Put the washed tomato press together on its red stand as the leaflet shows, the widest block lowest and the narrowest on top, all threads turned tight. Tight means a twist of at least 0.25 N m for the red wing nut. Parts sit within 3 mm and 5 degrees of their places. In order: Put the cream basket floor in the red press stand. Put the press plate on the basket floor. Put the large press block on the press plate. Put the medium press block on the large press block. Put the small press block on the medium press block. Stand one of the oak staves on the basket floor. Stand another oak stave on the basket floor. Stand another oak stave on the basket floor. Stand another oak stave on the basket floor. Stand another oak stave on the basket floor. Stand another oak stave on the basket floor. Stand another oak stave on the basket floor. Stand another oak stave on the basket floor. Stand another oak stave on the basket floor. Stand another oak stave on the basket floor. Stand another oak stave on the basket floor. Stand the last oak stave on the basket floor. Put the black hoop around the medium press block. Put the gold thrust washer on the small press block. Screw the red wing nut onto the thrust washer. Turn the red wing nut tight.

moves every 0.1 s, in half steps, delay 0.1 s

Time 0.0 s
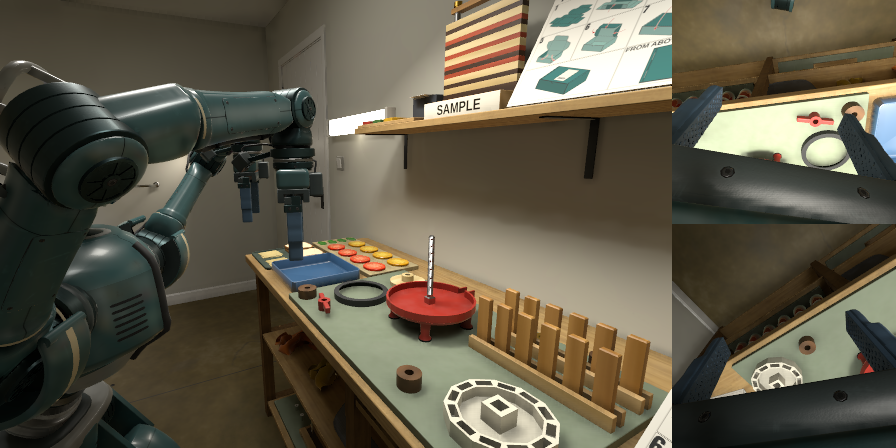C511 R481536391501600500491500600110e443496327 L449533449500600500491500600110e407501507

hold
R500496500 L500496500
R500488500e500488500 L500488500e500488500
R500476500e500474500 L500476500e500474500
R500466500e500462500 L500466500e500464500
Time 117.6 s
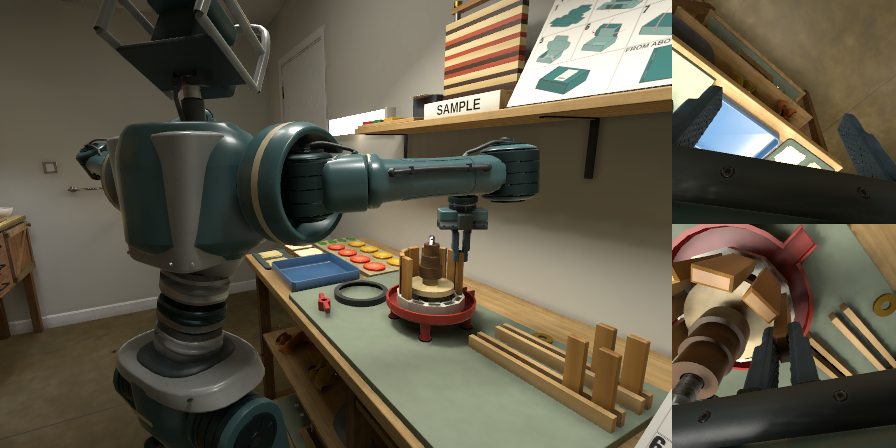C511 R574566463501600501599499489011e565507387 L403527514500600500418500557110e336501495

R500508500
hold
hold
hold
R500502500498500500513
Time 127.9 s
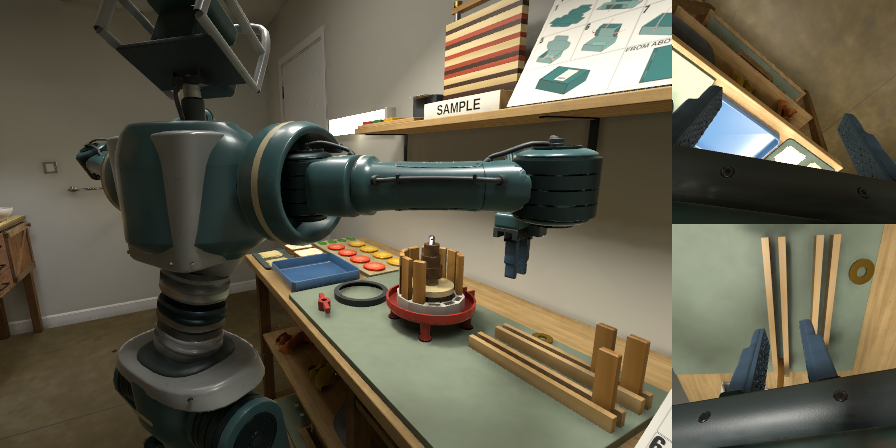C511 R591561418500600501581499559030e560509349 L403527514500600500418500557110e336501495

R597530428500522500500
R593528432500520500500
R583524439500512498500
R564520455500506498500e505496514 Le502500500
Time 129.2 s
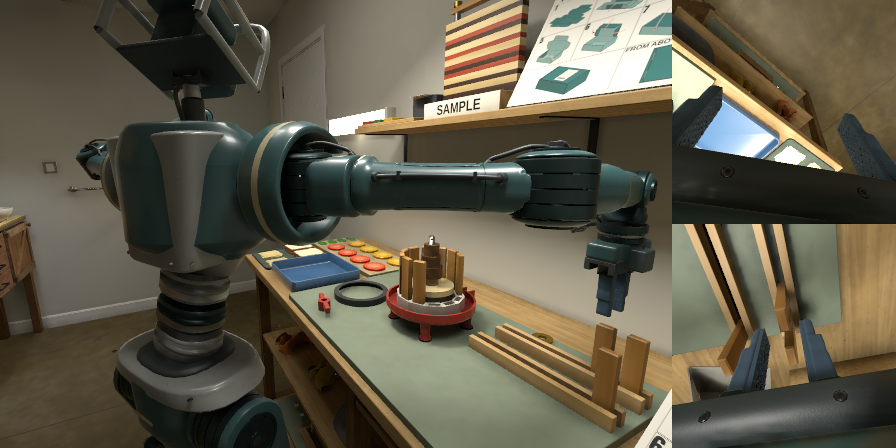C511 R619571397501600501589499545030e560510349 L403527514500600500418500557110e336501495

R500554502
R500544500
R500528500500500500470
R500514500
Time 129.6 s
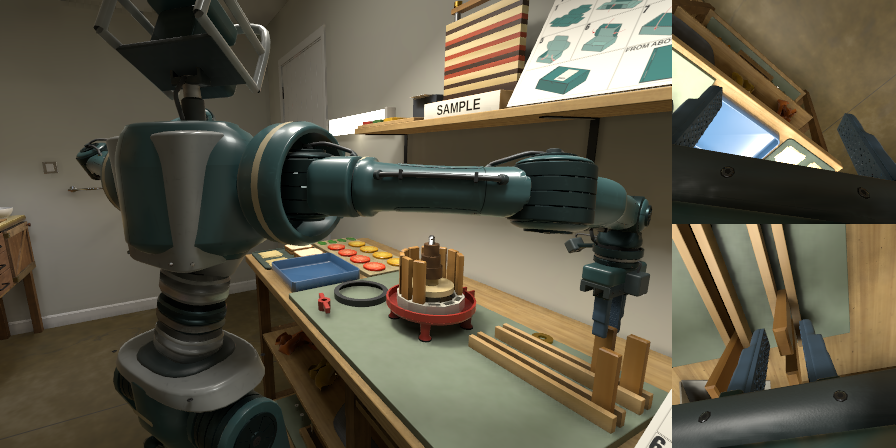C511 R619581397500600501590499544030e560512351 L403527514500600500418500557110e336501495

hold
hold
hold
hold
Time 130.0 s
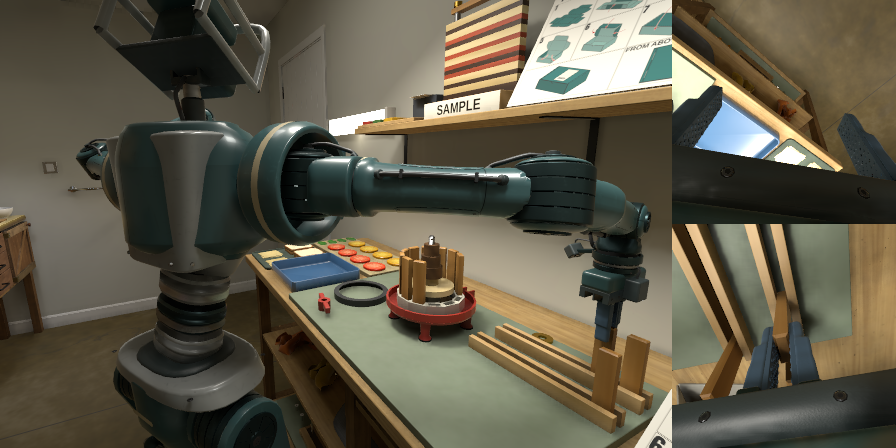C511 R619583397500600501590499544012e561512351 L403527514500600500418500557110e336501495

R500498500
R500488500
R500474500
R498454502
R496438506500502500500
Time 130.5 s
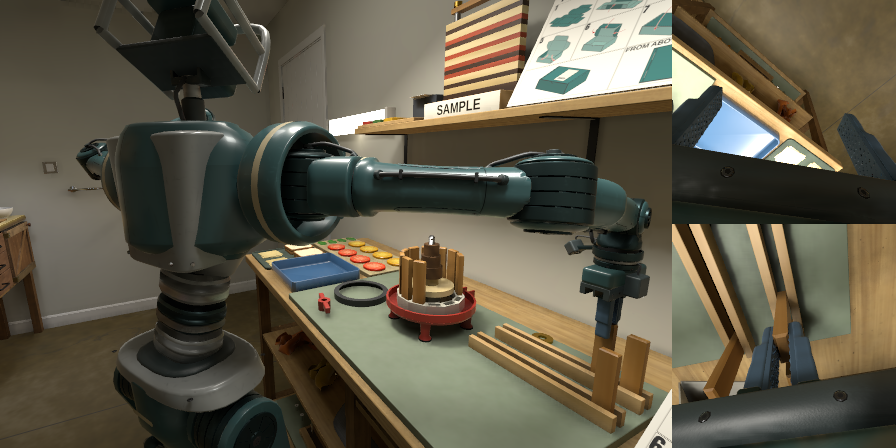C511 R619580397500600501590499544011e560511351 L403527514500600500418500557110e336501495

R481436525500508500500
R462442546500516500500
R443450568500532500500
R430458583500546500500
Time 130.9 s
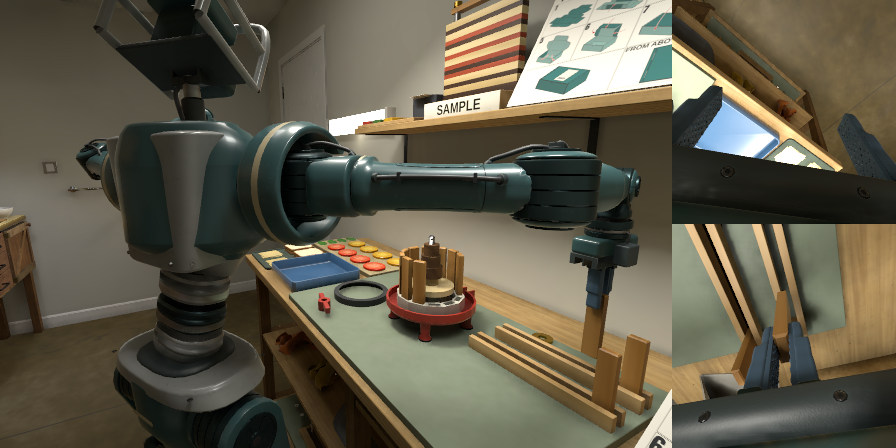C511 R615567402501600501592499539011e560509349 L403527514500600500418500557110e336501495

R426464589500554500500
R426464591500558500500e510486536
R424466591500560502500e514482547
R424468591500560502500e514486551
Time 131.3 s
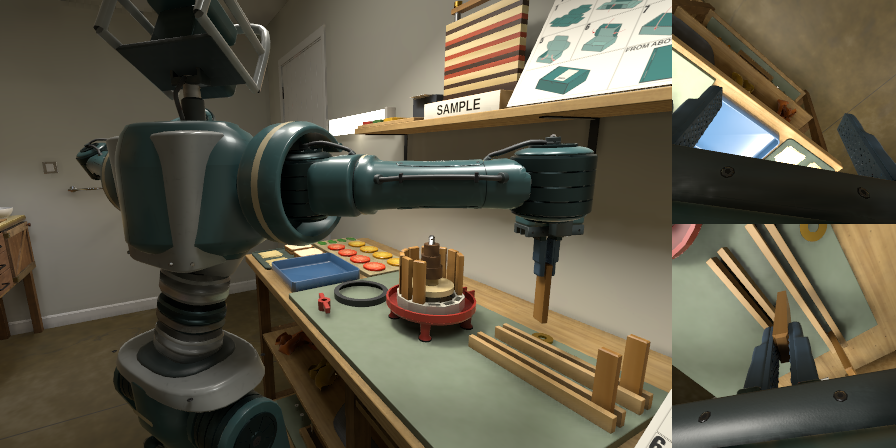C511 R599559421501600501600499502011e562507354 L403527514500600500418500557110e336501495

R424472593500560500500e513486561
R424478593500558500500e511484565
R428490587500550500500
R437504577502538500500
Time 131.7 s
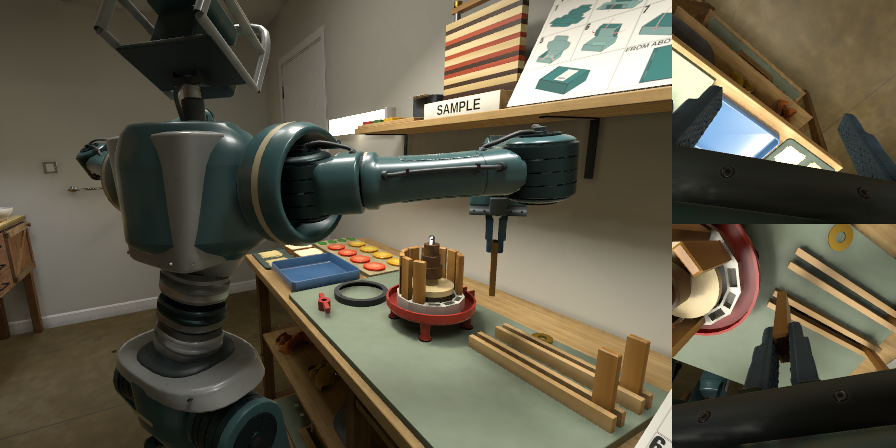C511 R583552440501600500591499459011e564504367 L403527514500600500418500557110e336501495

R454524556502524500500
R473536533500512500500
R487534513500506500500
R496526504
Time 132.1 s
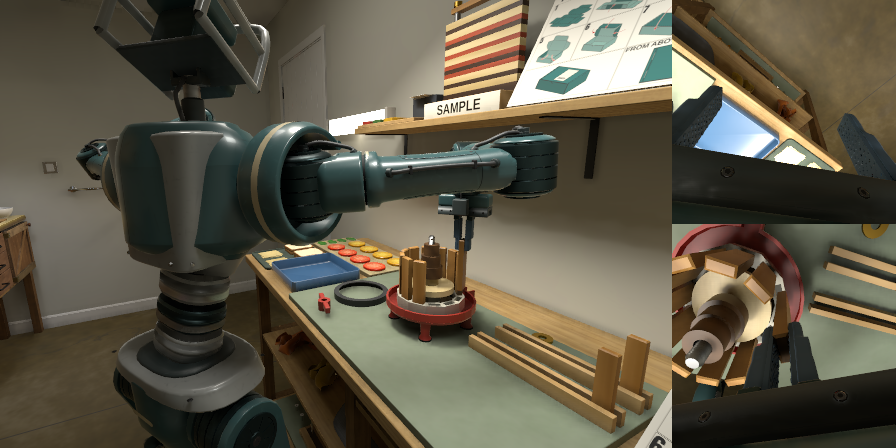C511 R572556453501600500582499442011e565504377 L403527514500600500418500557110e336501495

R500514500
hold
hold
hold
R500504500
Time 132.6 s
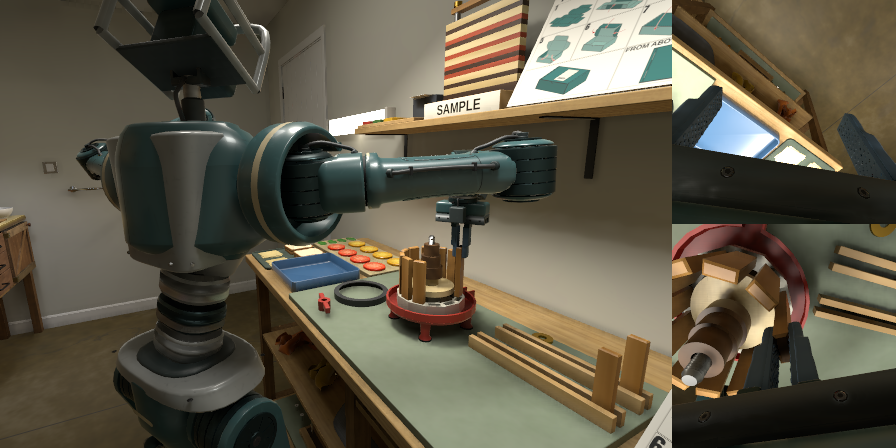C511 R571560453501600501581500441011e565506378 L403527514500600500418500557110e336501495

R500510502
R500512502
R500510502
R500510500
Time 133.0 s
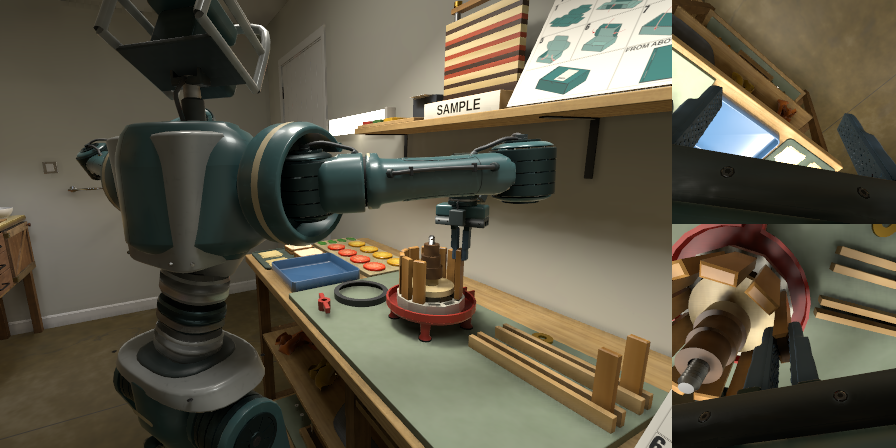C511 R571562454501600500581500441011e565506378 L403527514500600500418500557110e336501495

R500510500
R500510500
R500510500
R500512500
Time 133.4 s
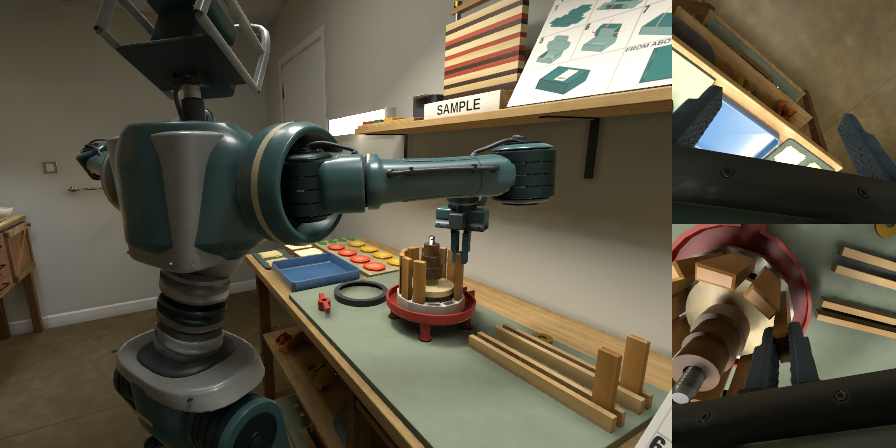C511 R571564454501600501581500441011e565507378 L403527514500600500418500557110e336501495

R500512500
R500510500
R500508500
R500510500
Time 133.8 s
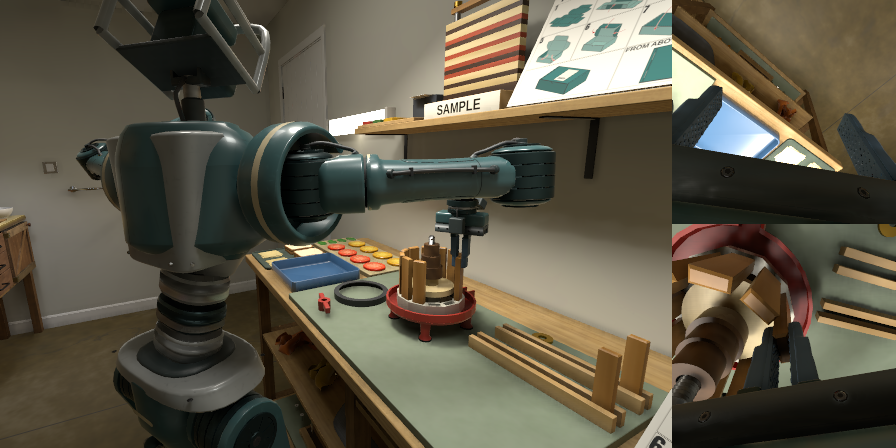C511 R571567454501600500581500441011e565508378 L403527514500600500418500557110e336501495

hold
hold
R500502500500500500513
hold
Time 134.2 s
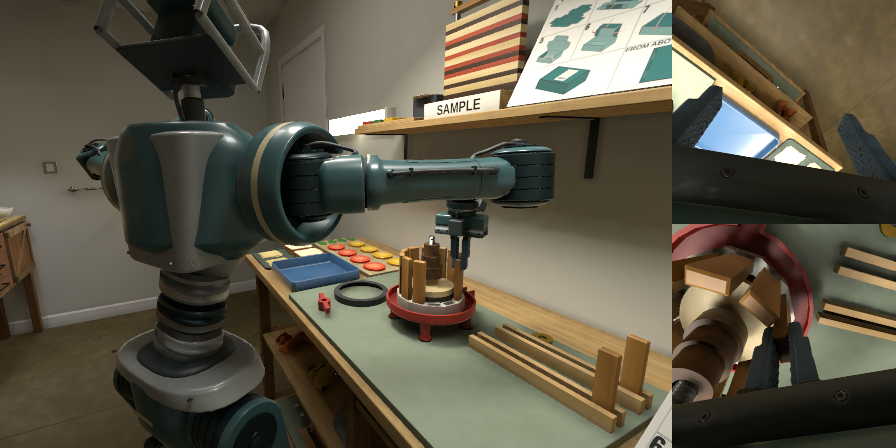C511 R571567454501600500581500441011e565508378 L403527514500600500418500557110e336501495

hold
hold
hold
R500490500
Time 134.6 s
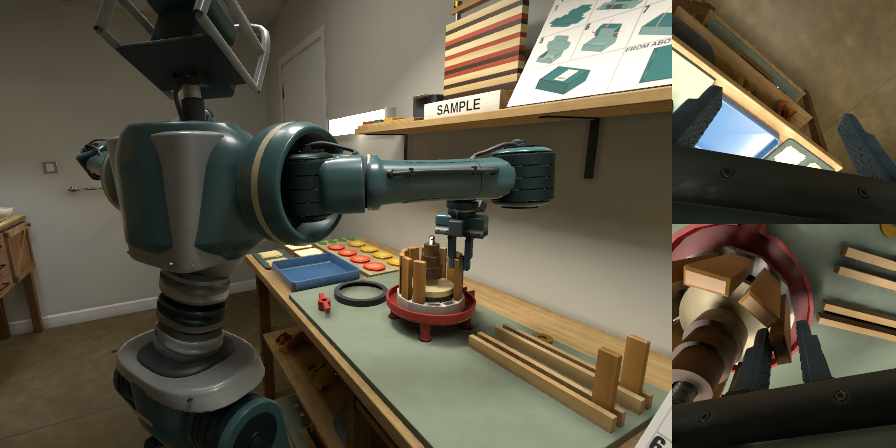C511 R571568454501600500581500441024e565508378 L403527514500600500418500557110e336501495

R500478500500500500506
R502460498
R502446494
R511446474500494500500
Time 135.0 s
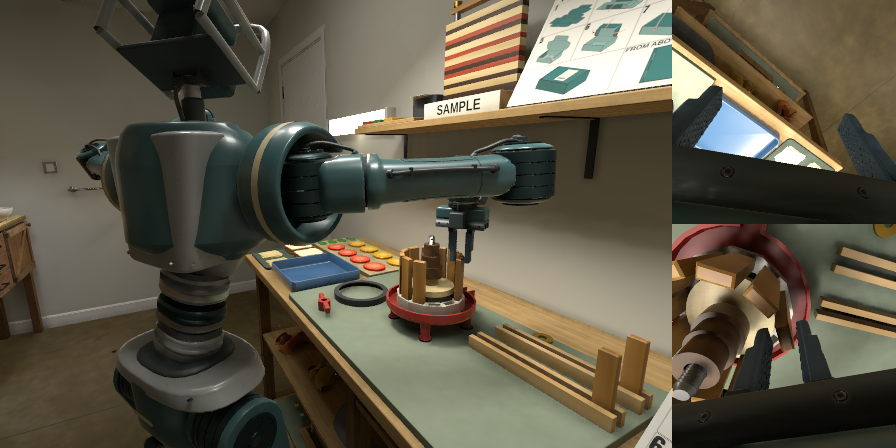C511 R572562453501600501581500441024e565507378 L403527514500600500418500557110e336501495

R522456447500488500500
R535476419500476502500
R544494402500462502500
R547510392500452500500
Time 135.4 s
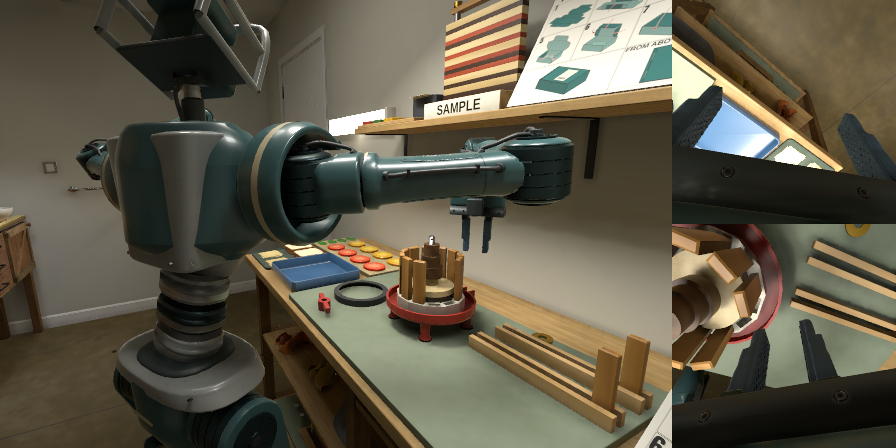C511 R577554440501600501588500453030e565505368 L403527514500600500418500557110e336501495

R547518390500448500500
R547524392500446500500
R546528394498444500500
R546530394498444500500
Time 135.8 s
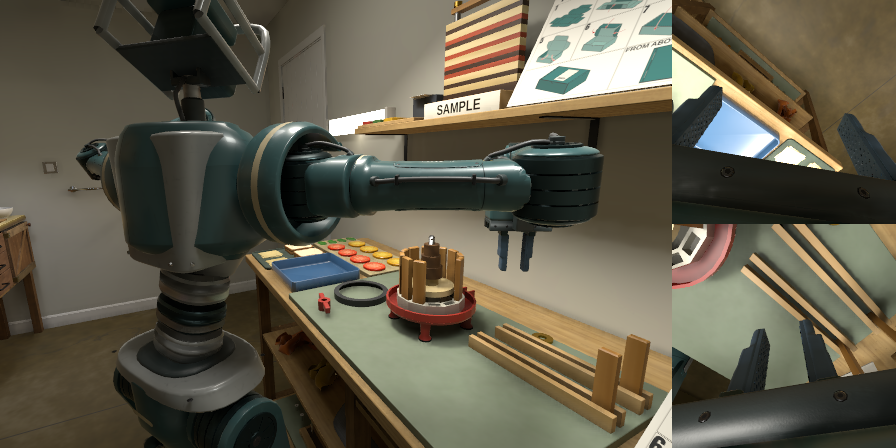C511 R588558417501600501599499490030e559508348 L403527514500600500418500557110e336501495

R547530392500446500500
R547532392500448500500
R544530394500450500500
R540528406498460500500e473506465
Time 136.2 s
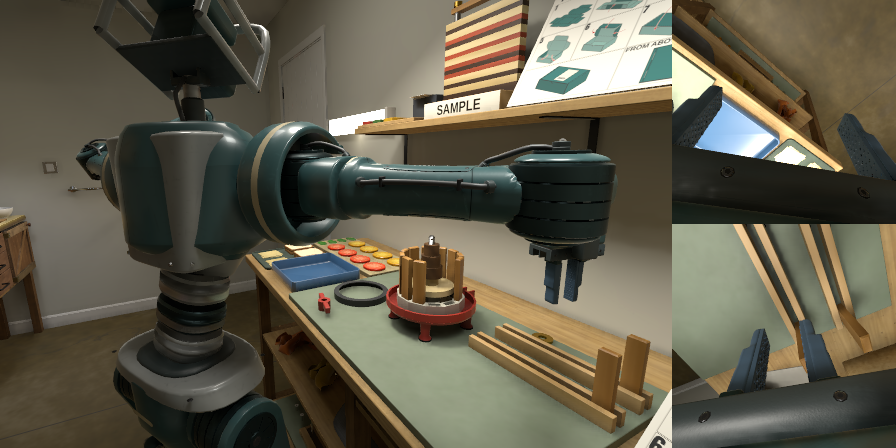C511 R598565394501600501596499529030e552510335 L403527514500600500418500557110e336501495

R535524417498474500500e479510473 Le502502502
R527516439500486500500
R518508463
R509506480
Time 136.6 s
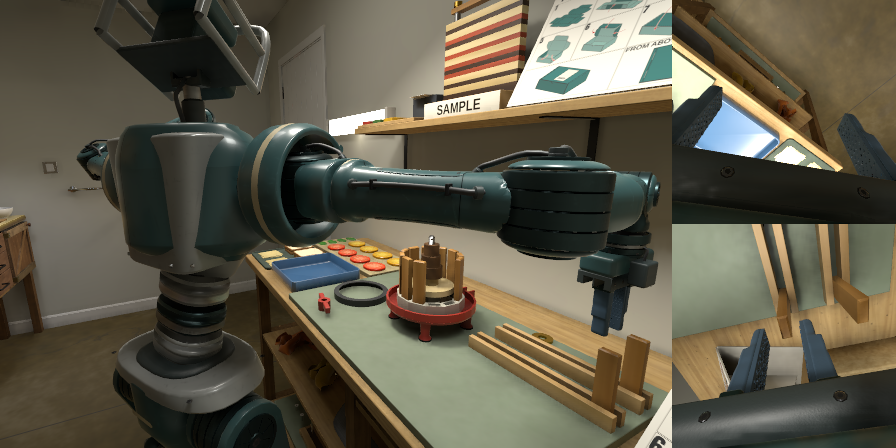C511 R605569379501600501590499544030e547511328 L403527514500600500418500557110e337501495

hold
hold
hold
hold
hold
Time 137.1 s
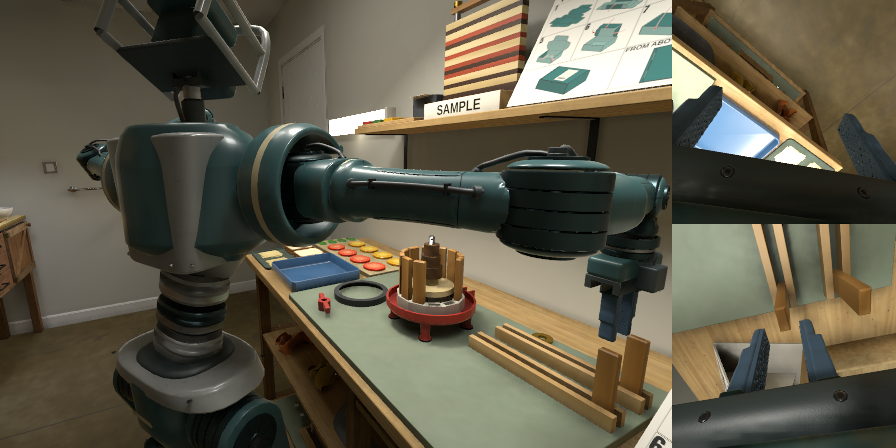C511 R606570376501600501590499544030e547511328 L403527514500600500418500557110e337501495

R498500502
hold
hold
R500514500
R500532500
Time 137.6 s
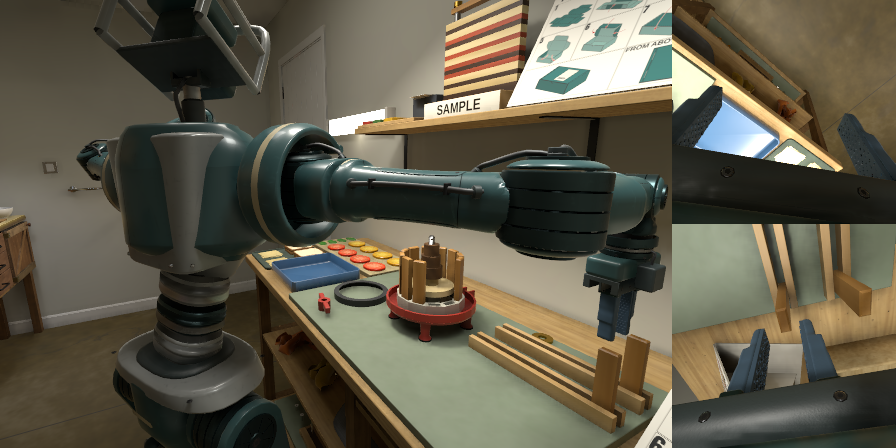C511 R606570377501600501590499545030e547511328 L403527514500600500418500557110e337501495

R500546500
R500554500
R500544500
R500530500500500500470
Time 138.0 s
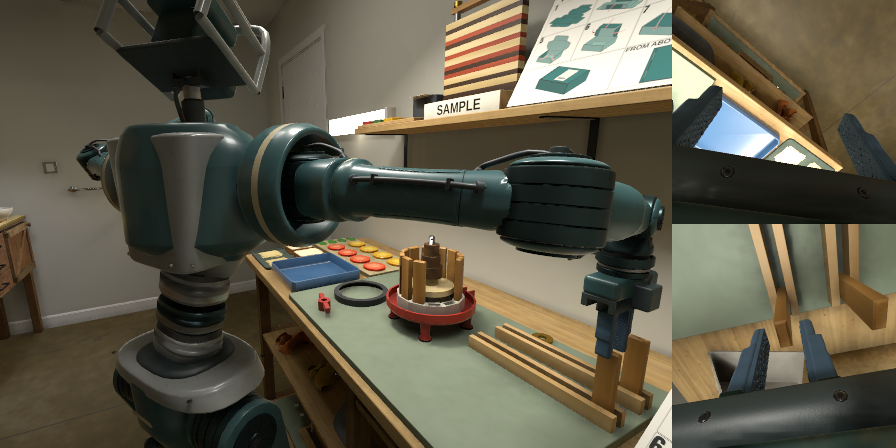C511 R606579377501600501590499545030e548511329 L403527514500600500418500557110e337501495

R500514500
hold
hold
hold
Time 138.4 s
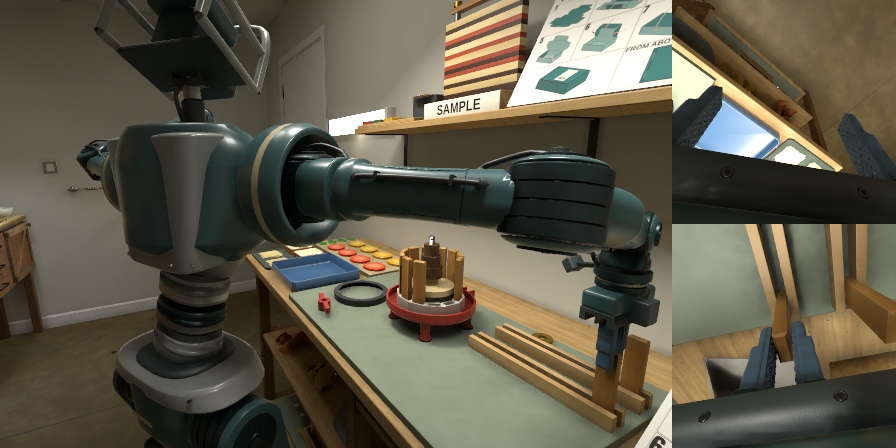C511 R606583377500600501590499545012e548511330 L403527514500600500418500557110e337501495

hold
R500498500
R500488500
R500474500
R500454500
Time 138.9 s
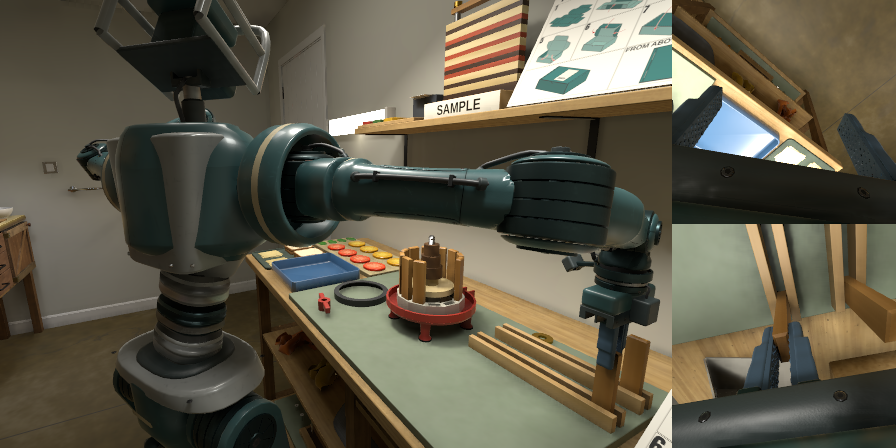C511 R606583377501600501590499545011e548511329 L403527514500600500418500557110e337501495

R496440506
R483438525500496500500
R466444549498490500500
R449454572498478500500
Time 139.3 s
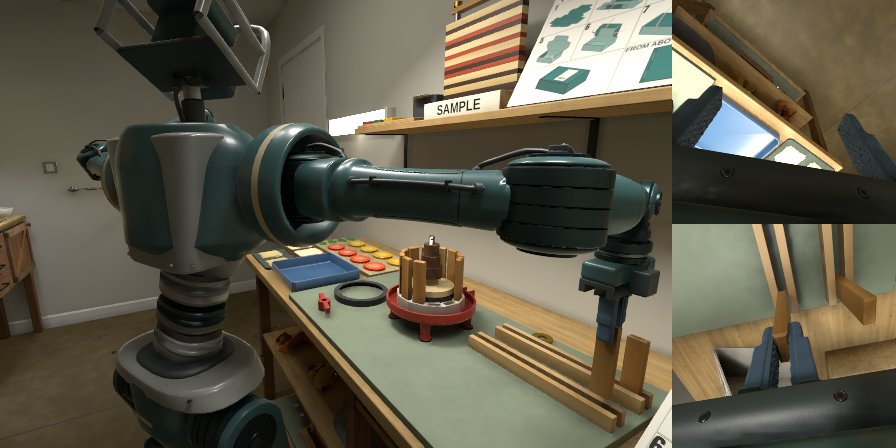C511 R604570379501600501589499545011e547510328 L403527514500600500418500557110e337501495

R438462588500466500500
R434468593500458502500
R432470595500454502500
R432472595500452502500
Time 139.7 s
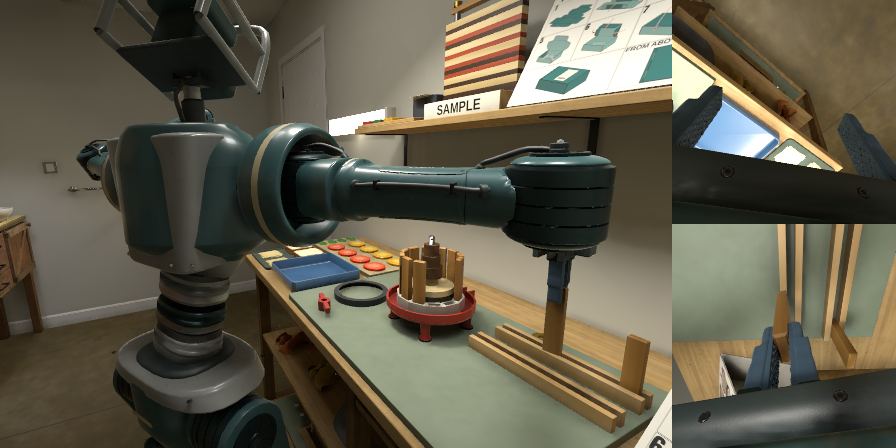C511 R591561396501600500576499565011e550510332 L403527514500600500418500557110e337501495

R432472597502452500500
R432472597502452500500e533484561 Le500500498
R432474595500454502500
R432478597500454502500
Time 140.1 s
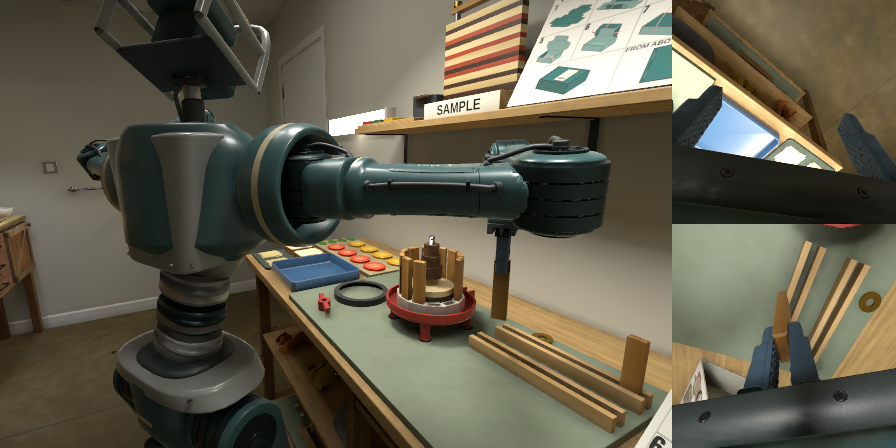C511 R576555417501600501549499587011e557509343 L403527514500600500418500557110e337501495

R430488597500454502500
R434498591500462500500
R443508582502474500500e517490579
R457522560502484500500e510496556
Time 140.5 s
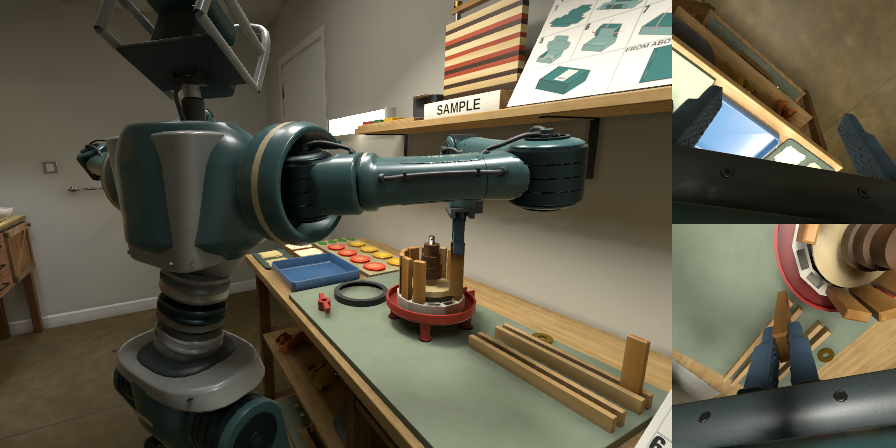C511 R561552437501600500518500598011e564505362 L403527514500600500418500557110e337501495

R475534535e505502534
R489534516500498500500
R498526504
hold
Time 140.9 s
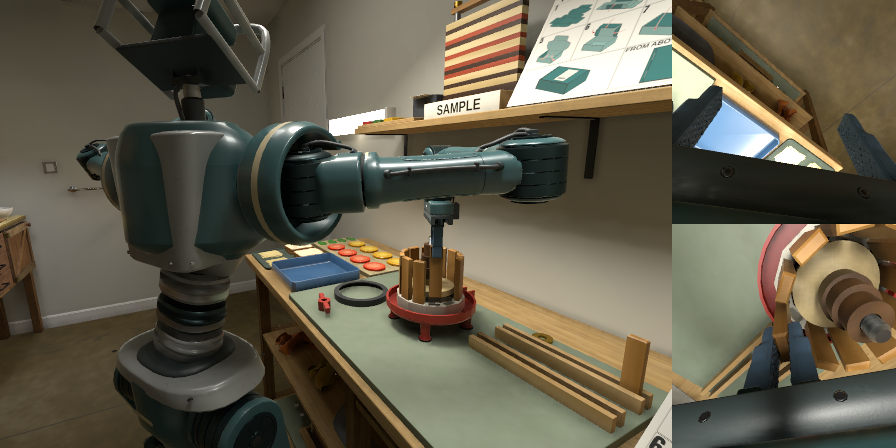C511 R555558446501600500510500599011e565505371 L403527514500600500418500557110e336501495

R500504500
R500500500
hold
hold
hold
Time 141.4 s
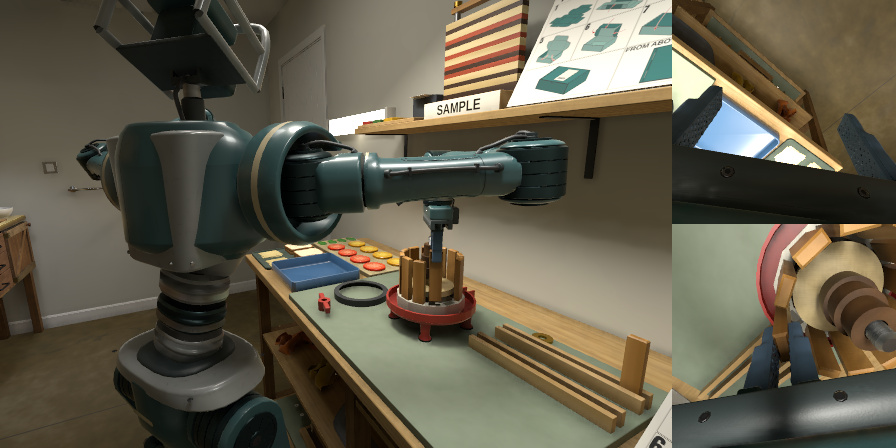C511 R555560446501600500510500599011e565506371 L403527514500600500418500557110e336501495

hold
R502500498
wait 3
R498502500
R498508502
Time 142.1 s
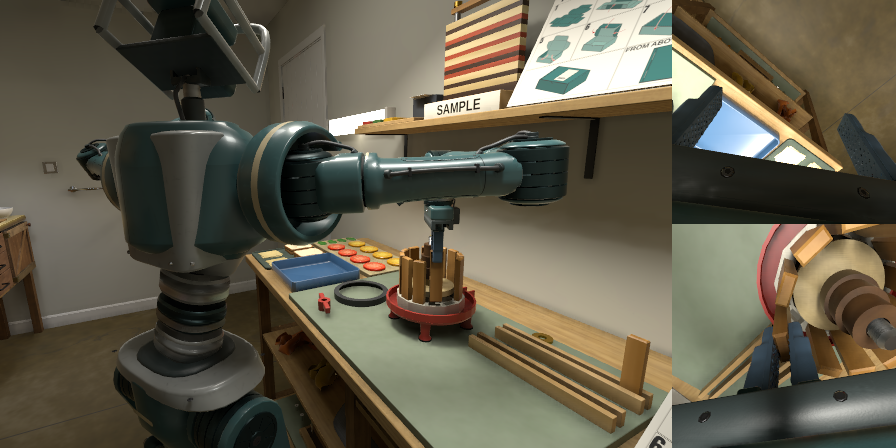C511 R555560446501600500510500599011e565506371 L403527514500600500418500557110e336501495

R498510502
R500510502
R500510502
R500510500
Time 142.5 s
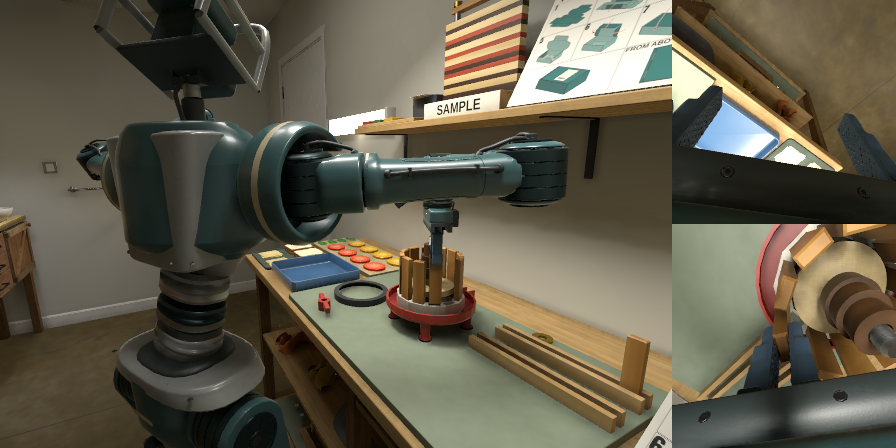C511 R555562446501600500510500599011e565507371 L403527514500600500418500557110e336501495

R500510500
R500510500
R500510500
R500510500
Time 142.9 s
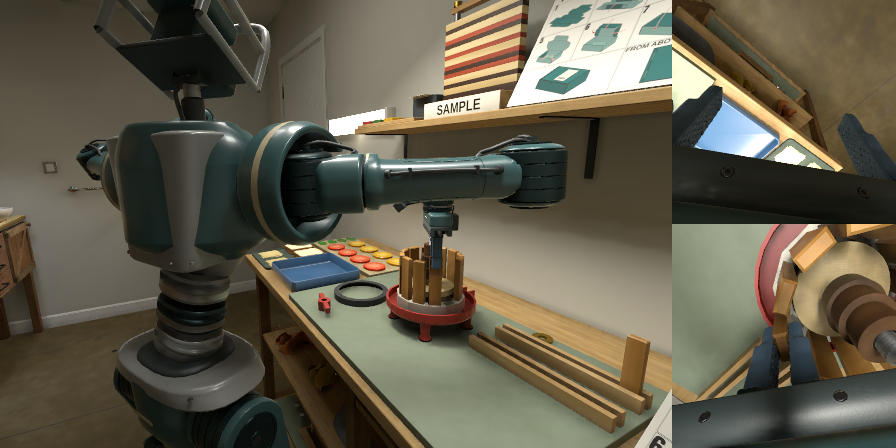C511 R555564446501600500510500599011e565507371 L403527514500600500418500557110e336501495

R500512500
R500510500
R500510500
R500508500
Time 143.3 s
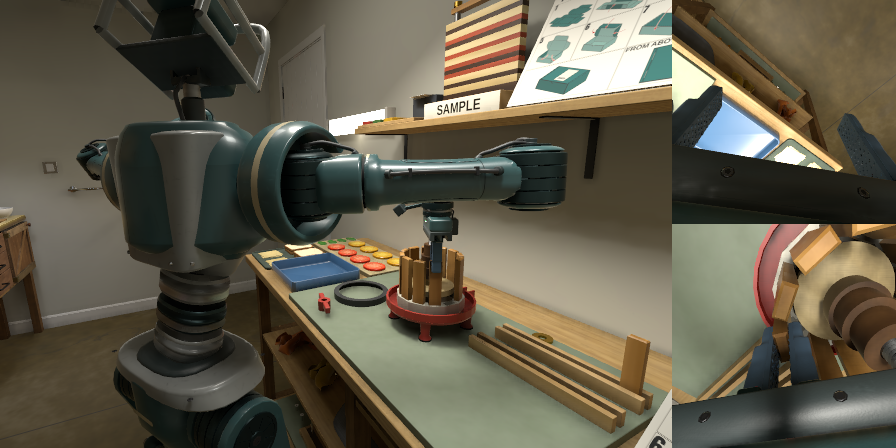C511 R555567446501600500510500599011e565508371 L403527514500600500418500557110e336501495

hold
hold
R500502500500500500513
hold
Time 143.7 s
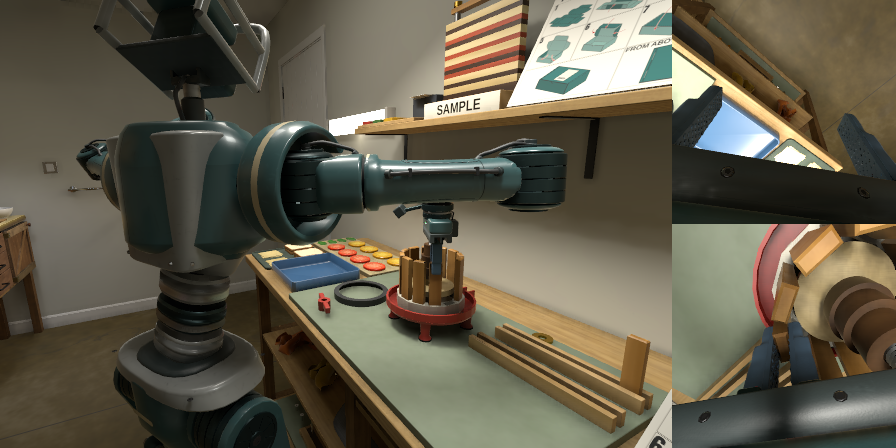C511 R555567446501600500510500599011e565508371 L403527514500600500418500557110e336501495

hold
hold
R500494500
R500480500
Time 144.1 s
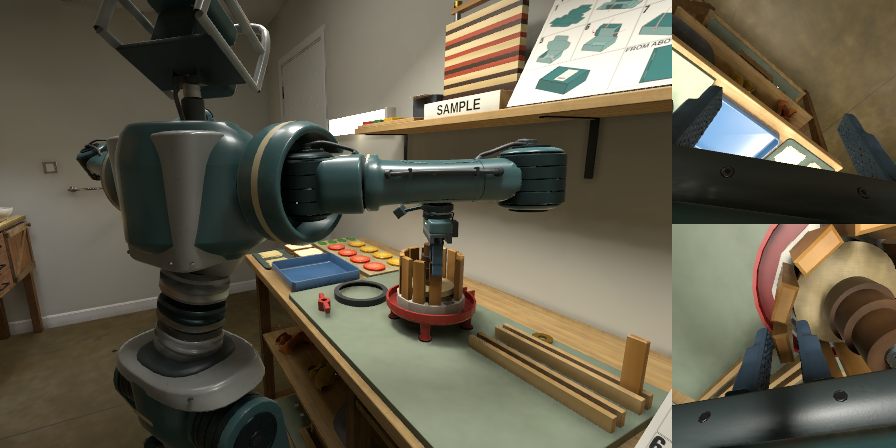C511 R555568446501600500510500599024e565508371 L403527514500600500418500557110e336501495

R502464498500500500506
R504446494
R519442483500504500500
R544454462500510500500
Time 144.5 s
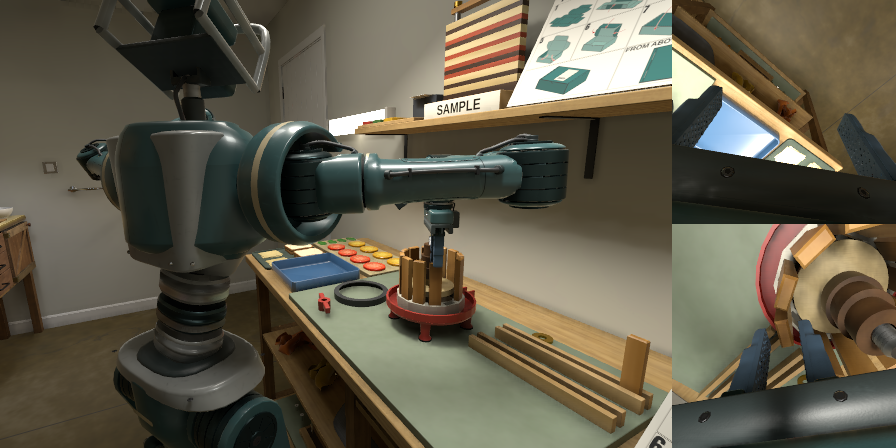C511 R555560446501600500510499599030e565506371 L403527514500600500418500557110e336501495

R569474441500520500500
R587492424500534500500
R593506418500542500500
R594518416500546500500
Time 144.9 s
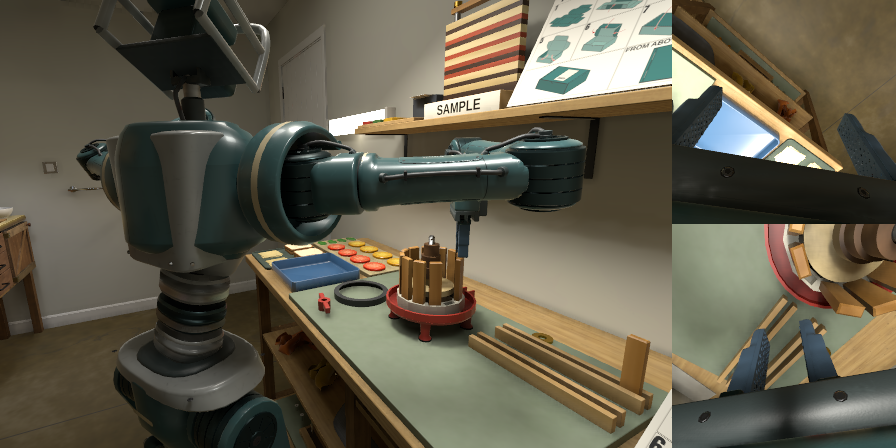C511 R569554434501600501526499597030e563506359 L403527514500600500418500557110e336501495

R596524416500548500500
R595528418500550500500
R593528418500550498500
R591530418498548498500
